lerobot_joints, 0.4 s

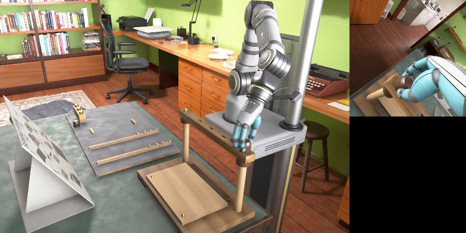R joints -78 9 -22 105 -31 45 64, 357 345 247, -2 0 -100, 98 19 -2, 22, tips 11 23 104, 20 57 105, 6 57 104. Torso joints 592. Base. Camera 827 816 620, -44 -79 -42, -87 49 0
{"j1.pos": -77.5, "j2.pos": 8.9, "j3.pos": -21.8, "j4.pos": 104.8, "j5.pos": -31.1, "j6.pos": 44.9, "j7.pos": 64.0, "grip.pos": 27, "thumb_x.pos": 11.3, "thumb_y.pos": 22.9, "thumb_z.pos": 103.9, "index_x.pos": 19.7, "index_y.pos": 57.3, "index_z.pos": 104.6, "middle_x.pos": 5.6, "middle_y.pos": 57.4, "middle_z.pos": 104.3, "t1.pos": 592.3, "forward.pos": 0.0, "left.pos": 0.0, "turn_left.pos": 0.0}

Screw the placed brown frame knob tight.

{"j1.pos": -81.6, "j2.pos": 33.9, "j3.pos": -29.7, "j4.pos": 73.0, "j5.pos": -19.5, "j6.pos": 86.8, "j7.pos": 108.2, "grip.pos": 8, "thumb_x.pos": 15.6, "thumb_y.pos": 37.4, "thumb_z.pos": 100.0, "index_x.pos": 18.8, "index_y.pos": 50.3, "index_z.pos": 102.8, "middle_x.pos": 5.5, "middle_y.pos": 51.2, "middle_z.pos": 102.3, "t1.pos": 592.1, "forward.pos": 0.0, "left.pos": 0.0, "turn_left.pos": 0.0}
